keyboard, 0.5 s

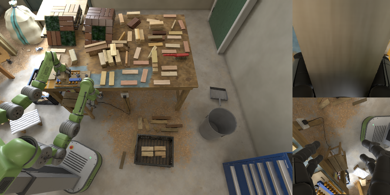R -383 1159 551, 0 100 0, -43 0 -90, 90, tips 18 -53 147, 18 53 147, -18 53 147, -18 -53 147. L -711 1192 819, 0 100 0, -98 0 -17, 43, tips 18 29 145, 18 -30 146, -18 -31 146, -18 29 146. Base. Camera 2091, 1 89 45, 100 -2 0

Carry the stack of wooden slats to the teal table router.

L> x15 B 3 5 0.0
